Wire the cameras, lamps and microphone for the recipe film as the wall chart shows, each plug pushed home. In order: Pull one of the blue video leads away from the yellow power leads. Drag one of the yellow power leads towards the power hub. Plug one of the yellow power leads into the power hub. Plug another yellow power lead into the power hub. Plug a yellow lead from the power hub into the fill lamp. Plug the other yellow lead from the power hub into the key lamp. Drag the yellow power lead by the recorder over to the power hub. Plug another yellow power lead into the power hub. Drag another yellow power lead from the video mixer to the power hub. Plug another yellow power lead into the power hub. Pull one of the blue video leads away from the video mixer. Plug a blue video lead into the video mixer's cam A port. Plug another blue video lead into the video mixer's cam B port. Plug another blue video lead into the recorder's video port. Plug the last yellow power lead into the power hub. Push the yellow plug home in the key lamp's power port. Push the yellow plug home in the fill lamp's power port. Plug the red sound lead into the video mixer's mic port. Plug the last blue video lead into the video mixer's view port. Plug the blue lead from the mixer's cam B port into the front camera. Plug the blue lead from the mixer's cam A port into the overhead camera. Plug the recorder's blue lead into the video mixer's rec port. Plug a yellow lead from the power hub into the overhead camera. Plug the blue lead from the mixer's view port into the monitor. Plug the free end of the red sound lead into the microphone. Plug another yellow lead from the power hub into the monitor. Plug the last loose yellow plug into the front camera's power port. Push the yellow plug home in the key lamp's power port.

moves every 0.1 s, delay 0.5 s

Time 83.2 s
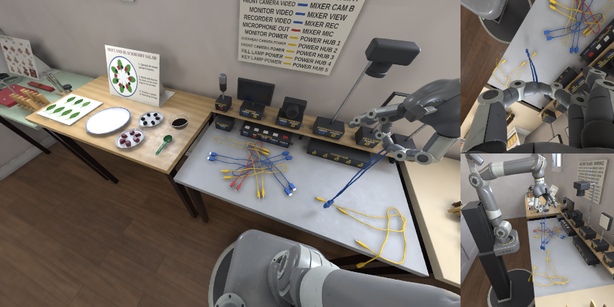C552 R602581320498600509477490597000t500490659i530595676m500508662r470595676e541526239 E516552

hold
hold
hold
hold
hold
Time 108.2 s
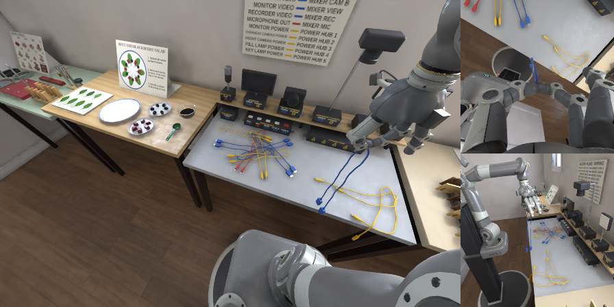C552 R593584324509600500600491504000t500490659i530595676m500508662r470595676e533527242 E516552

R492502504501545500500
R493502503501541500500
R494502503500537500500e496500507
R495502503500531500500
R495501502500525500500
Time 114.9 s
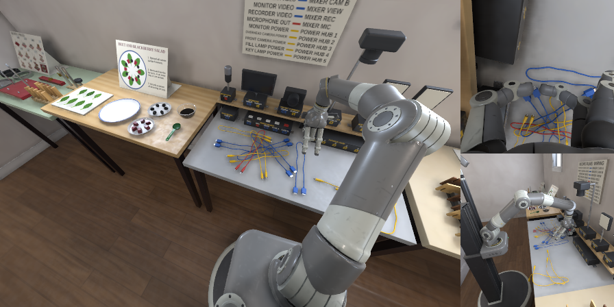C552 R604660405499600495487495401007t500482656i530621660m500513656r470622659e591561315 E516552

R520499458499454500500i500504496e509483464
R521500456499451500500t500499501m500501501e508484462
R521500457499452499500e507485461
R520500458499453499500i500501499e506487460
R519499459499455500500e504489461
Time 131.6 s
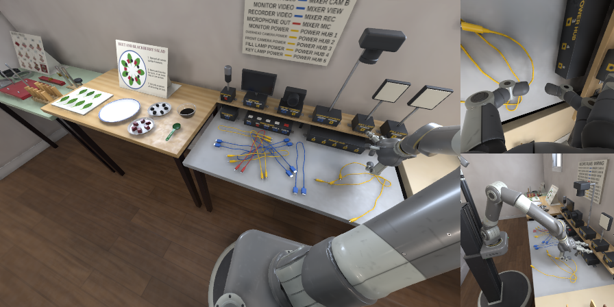C552 R666656366515591539533458585025t500474658i530625657m500523660r470618662e596542279 E516552

R481499463487544515500t500505497i500496504m500490495r500503497
R479500459491548514500t500501499i500499500m500497499r500506495
R479500457495549510500t500505498i500496503m500492497r500503498
R477500457498548506500t500500501i500502498m500505503r500506494
R477499456499548503500
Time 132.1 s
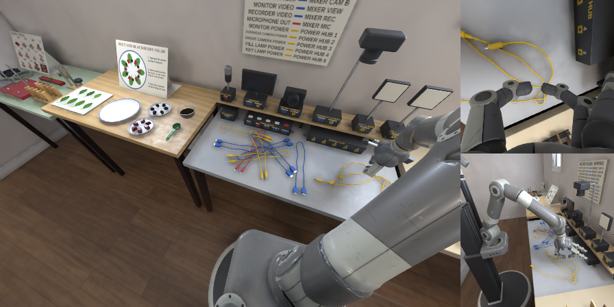C552 R660656355514598516569478569015t500479658i530625657m500517660r470619662e587540286 E516552

R477500456499548500500
R477500458498547498500
R478500460497544498500
R480501463498541499500
R483503469498535500500
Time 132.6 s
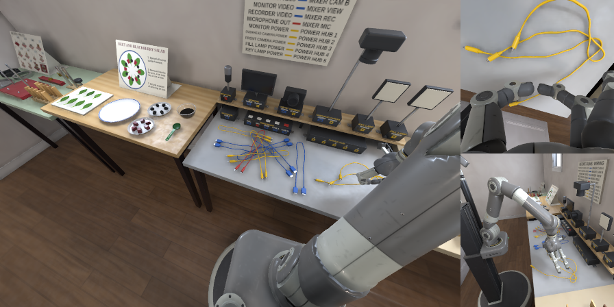C552 R648656332501600501599499486006t500482657i530623658m500512658r470622659e579536286 E516552

R487506476498527500500
R492508484498518500500
R496507492499509500500
R498504497499503500500
hold
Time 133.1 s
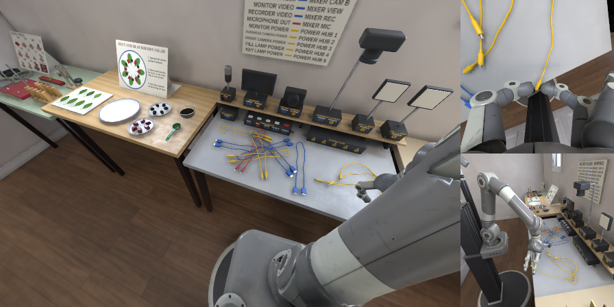C552 R637656310503600497554496416011t500481657i530624657m500516660r470624657e566529274 E516552

R500500500500500500500
hold
hold
R500502500
R500506501
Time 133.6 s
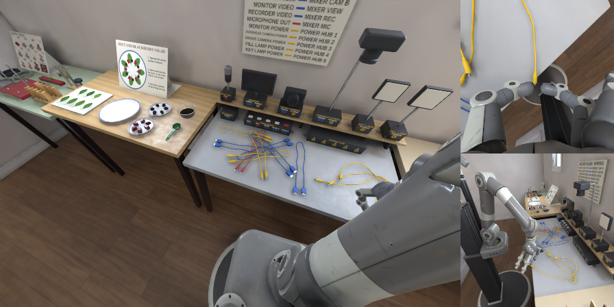C552 R633659304502600495533494406011t500481657i530624657m500516660r470624657e564528271 E516552

R501513501
R501519501
R501523501
R501523500
R500523500
R500521500
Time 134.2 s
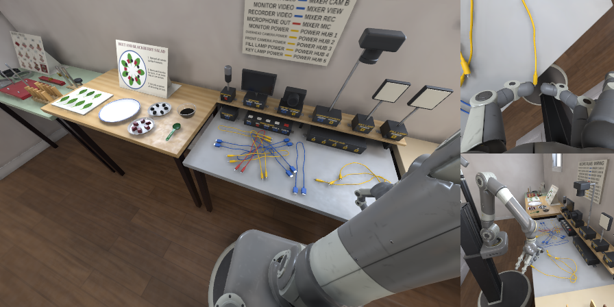C552 R634661304502600495533495406011t500481657i530624657m500516660r470624657e565528272 E516552

R500514500
R500507499
hold
R500501500
hold
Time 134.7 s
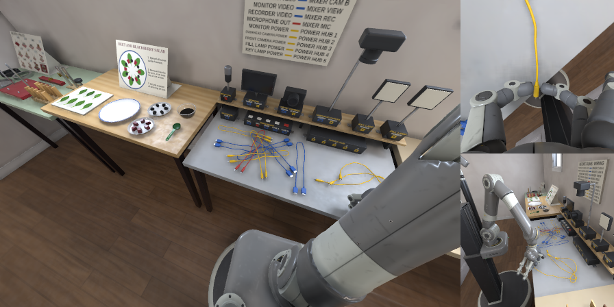C552 R634674304502600495533494406011t500481657i530624657m500516660r470624657e571532280 E516552

Rt500505500m500495500
hold
Rm500495500
Rt500504501m500495500
Rt500503501m500495500
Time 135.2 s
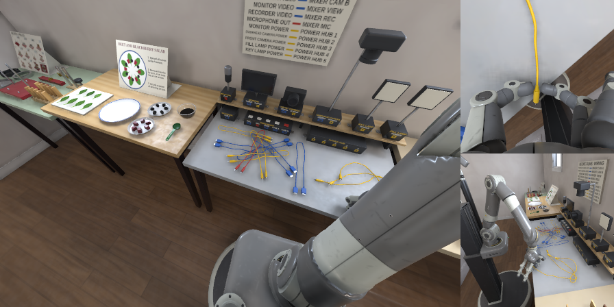C552 R634677304502600495533495406011t500481657i530624657m500516660r470624657e573533283 E516552

Rt500499500m500499499
Rt500503498i500498502m500494496r500499501
Ri500496503m500493496r500498502
R499498500i500495504
R499494500i500496504r500497503
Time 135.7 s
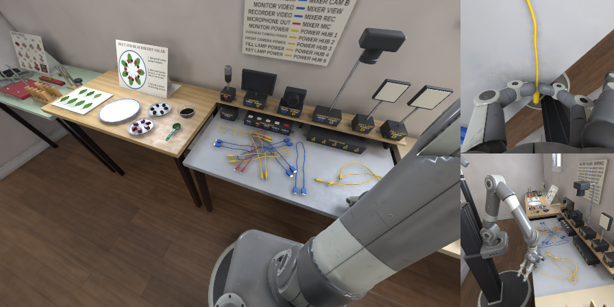C552 R634677304502600495533495406001t500486658i530624657m500511661r470624657e573533283 E516552

R500489500t500503498i500497503r500496503
R501484500t500504498i500497503m500494497r500496504
R500483500i500498501m500493496r500495504
R500487500t500505498m500492496r500495504
R500493500
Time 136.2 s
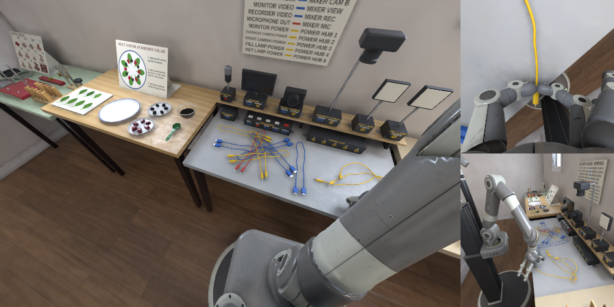C552 R634676304502600495533495406000t500487658i530620660m500509660r470623658e573533282 E516552

R500497501t500506497i500497502m500490495r500497502
hold
R500500500t500507496i500496503m500488493r500498502
hold
R500495500t500508495i500497502m500487492r500498502
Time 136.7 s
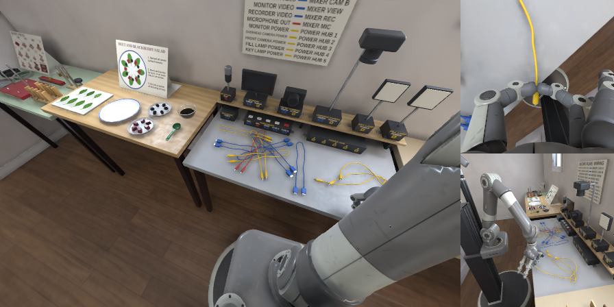C552 R634669304502600495533495406000t500487658i530617663m500509660r470616664e569531278 E516552

R500487500
R500477500t500509495i500498502m500486491r500499500
R500469500
R500470501500498500500t500510494i500498501m500484490
R501480503499496500500r500498501
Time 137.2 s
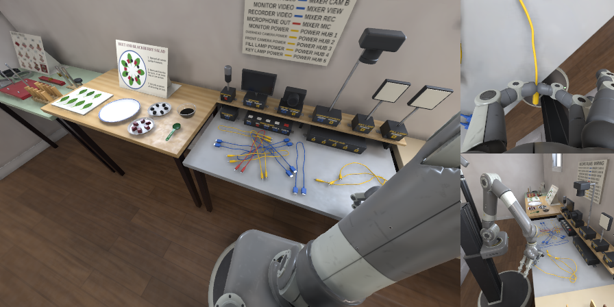C552 R634668304502600495533495406000t500487658i530614665m500508660r470614666e568531278 E516552

R502491505499493501500t500511493m500483489r500497502
R502497508499490500500i500498501m500482488r500496503
R502499510499485499500
R503500513500480499500t500512492i500498502m500481487r500498502
R504501517500476499500
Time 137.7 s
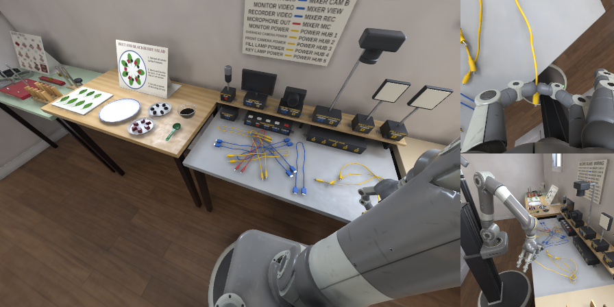C552 R634654305503600495535495406000t500487658i530611668m500508660r470612666e563528270 E516552

R505500519500472499500t500513492i500498502m500479486r500498501
R505500522500467498500i500497501r500499500
R506500524500464498500t500514491i500498501m500478485
R507500525501462498500m500477484r500498501
R508500527502460498500t500515490i500499501
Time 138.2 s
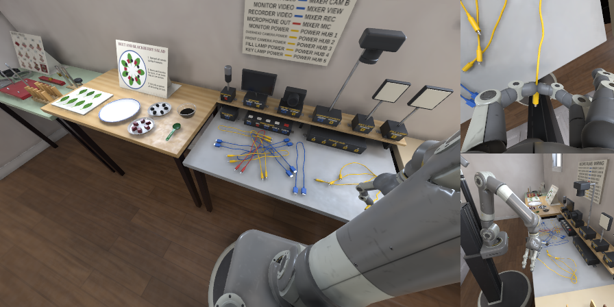C552 R636653310505600495560493420000t500488658i530609669m500508660r470609669e563528271 E516552

R507500527502458498500i500498501m500476483r500497502
R507500527502458498500
R507499527502459499500t500516489i500497501m500474481r500497501
R508499527502459499500
R508500527503458499500
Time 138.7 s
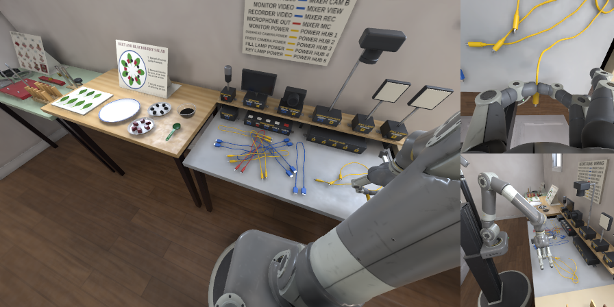C552 R639653323510599501597490476000t500488658i530606671m500508661r470606670e565529275 E516552

R508501527503458500500t500518488i500499501m500473479r500499501e522507504
R508500527503459500500
R509500527503459500500i500498501m500472478r500498502
R508500528503458501500t500519487i500497501m500471478r500497501
R509500528503458502500i500497501m500470477r500497501
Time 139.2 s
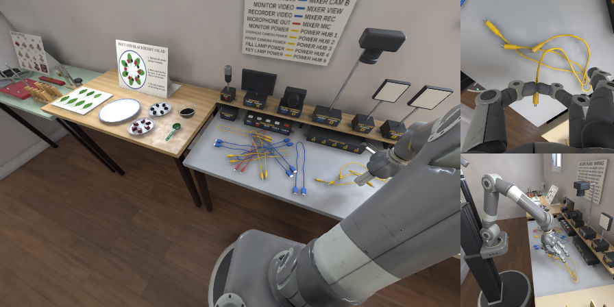C552 R643653339508599511583488554000t500488658i530602672m500508661r470602672e571532279 E516552

R509501528503459502500
R509501529502459502500t500520485i500499501m500469475r500499501
R508500529502459502500
R508500527502461502500t500521485i500498501m500468474r500498501
R507500525502464502500i500497501m500467473
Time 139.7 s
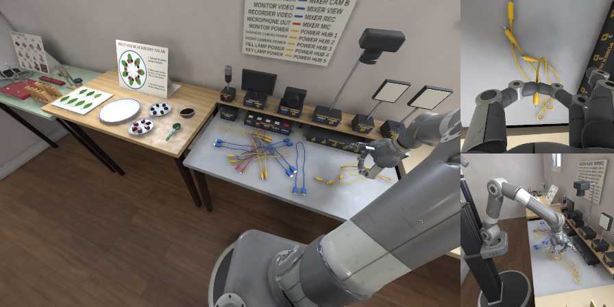C552 R647653355494598517518484597000t500488658i530600674m500509661r470600674e585538284 E516552

R506501524501466501500t500522484i500497501r500497501
R506501522500470501500
R504501519500475501500
R503501514500480501500
R502500511500484501500
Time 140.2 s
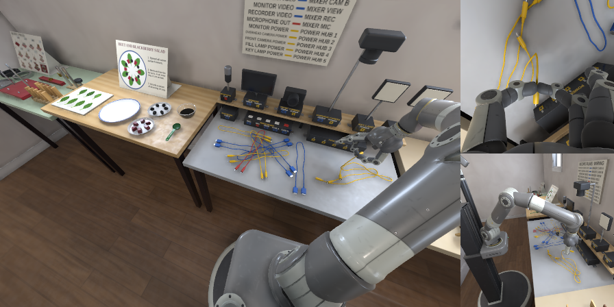C552 R652653370479597509445480581000t500488658i530598675m500509661r470597675e602553293 E516552

R502504508500489500500
R502511506500493500500
R501522503500496500500
R501533501500498500500
R500534500
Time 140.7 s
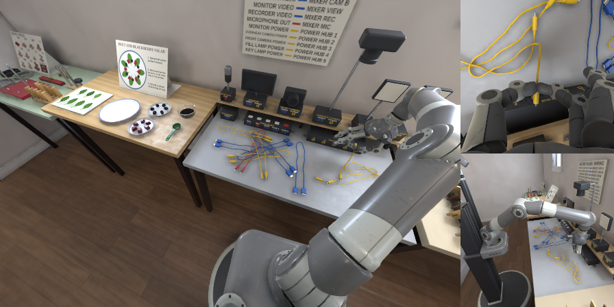C552 R654654381474597497412478543000t500489659i530596675m500509661r470596676e611571307 E516552

R500527500
R500516500
hold
hold
hold
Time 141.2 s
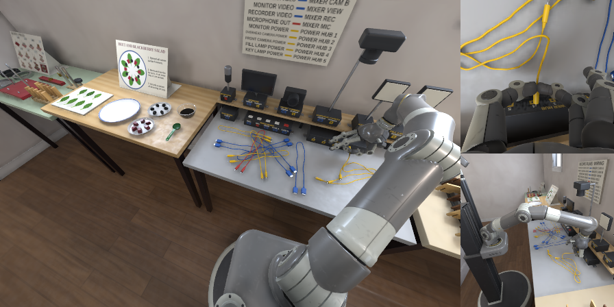C552 R655665382474596495409477536000t500489659i530596675m500509661r470596676e612577310 E516552

R500500500
R500500500500499500500
R501500501
R502500502500499500500
R503501503500498500500
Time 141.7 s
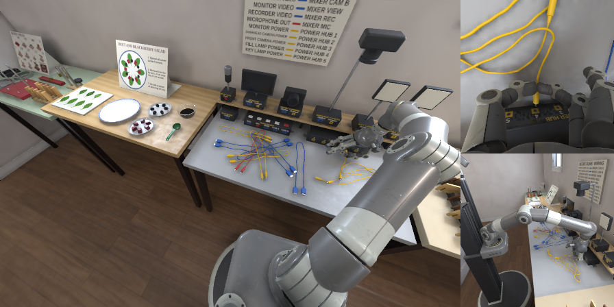C552 R655671382474596495409478536000t500489659i530596675m500509661r470596676e614580310 E516552

R503501505500497500500
R503500506
R502501505500498500500
R501502505
R500504505
R500505504
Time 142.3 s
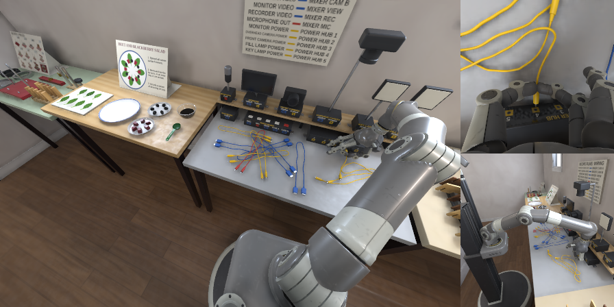C552 R656671383474596494408478533000t500489659i530596675m500509661r470596676e614583312 E516552

R501504503
R501502504
R500502505
R500501505500498500500
R500500505500497500500
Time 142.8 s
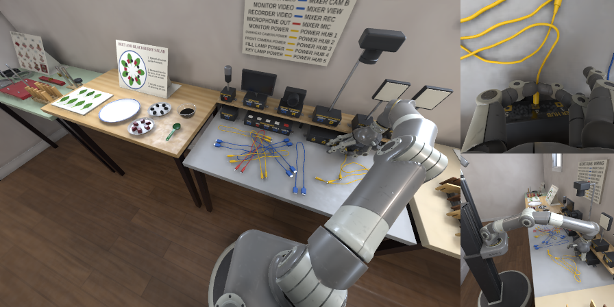C552 R657673386474596494408477531000t500489659i530596675m500509661r470596676e614587315 E516552

R499499506499496500500
R499498507500495500500
R499498508500496500500
R499498509i500499501m500466472r500499501
R499498510500498500500
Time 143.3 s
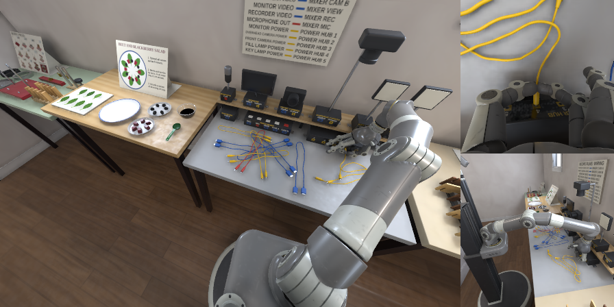C552 R657673387475597494407478530000t500489659i530596675m500509661r470596676e614589316 E516552

R499499508
R499499509
R499499510
R500499511
R500500512
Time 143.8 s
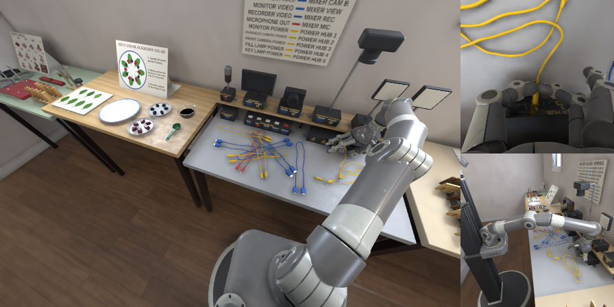C552 R657672389475597492406478525000t500488659i530596676m500509661r470595676e613592318 E516552

R501500513
R501500514
Rt500522483m500465471
hold
hold
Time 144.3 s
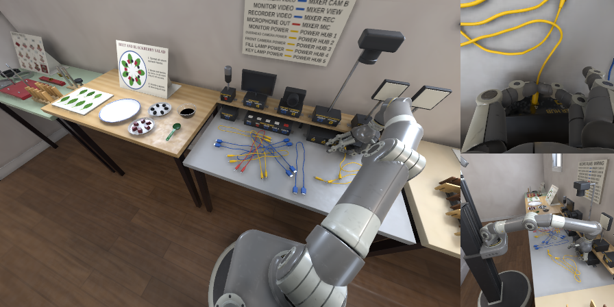C552 R658672390475596491406478525000t500489659i530595676m500509662r470595677e614595320 E516552

R499500511
R498500509
R498500506
R497500502
R496500501
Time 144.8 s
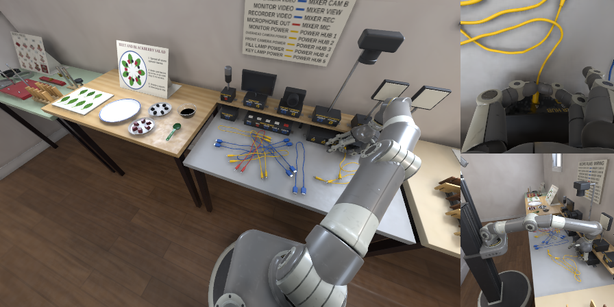C552 R658672390475596491406478525000t500489659i530595676m500509662r470595677e614597321 E516552

R495501500
R495501500
R497501499
hold
hold
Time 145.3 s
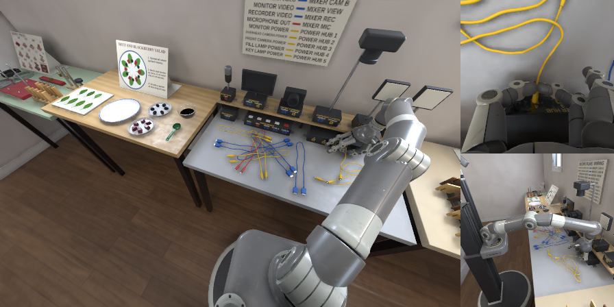C552 R657672389475597492406478525000t500488659i530595676m500509662r470595677e613592318 E516552

R497501502
R498501504
R499500506
R499500507
R498500504
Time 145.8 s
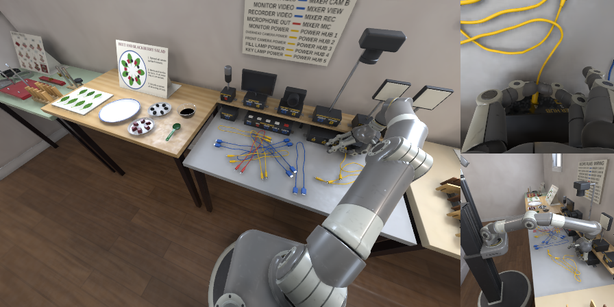C552 R657672388475597492406478524000t500488659i530595676m500509662r470595677e613591317 E516552

R497500502
R497500501t500516487i500508496m500474479r500508496
Rt500503495i500519490m500492492r500520488
Rt500494499i500523486m500506498r500521487
Rt500493499i500520486m500509498r500516490
